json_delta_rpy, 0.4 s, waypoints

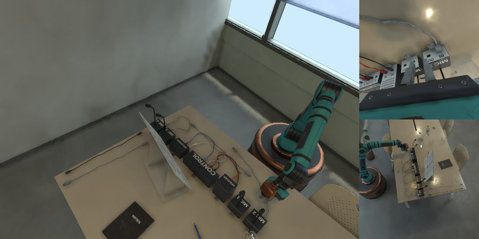R 858 297 841, 49 -6 -87, 13 99 1, 22. Base. Camera 1573 468 1929, -42 -57 -71, -84 53 7

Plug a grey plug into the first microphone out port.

{"arm": {"position": {"x": -49.0, "y": -107.0, "z": 6.7}, "rotation": {"roll": -0.5, "pitch": 0.0, "yaw": -29.4}}}
